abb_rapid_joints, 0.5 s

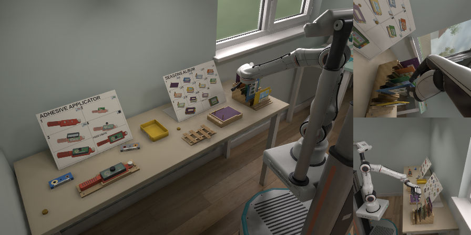R joints -30 -5 126 -100 66 57, 587 44 183, 25 -62 -74, 94 -3 34, 5, tips 21 47 176, 22 86 178, 9 61 99, -14 59 89, -31 56 81. Torso joints 378. Base. Camera -716 944 924, 80 -25 -54, -32 -95 -4
MoveAbsJ [-29.7,-4.7,125.8,-99.9,66.2,56.5], vmax, fine, tool0;
g_MoveTo 4.6;
Set_thumb [21.1,47.5,176.4];
Set_index [22.0,85.5,178.2];
Set_middle [9.3,61.3,98.5];
Set_ring [-14.0,59.1,89.4];
Set_little [-31.1,56.5,80.7];
Set_torso [377.7];
Set_base [0.0,0.0,0.0];

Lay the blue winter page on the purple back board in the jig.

MoveAbsJ [-19.6,-10.3,123.6,-76.8,47.0,42.5], vmax, fine, tool0;
g_MoveTo 4.5;
Set_thumb [20.6,47.6,176.2];
Set_index [22.0,85.1,177.5];
Set_middle [8.4,61.3,104.3];
Set_ring [-13.9,57.7,93.2];
Set_little [-30.7,56.6,83.3];
Set_base [0.1,-0.2,0.0];
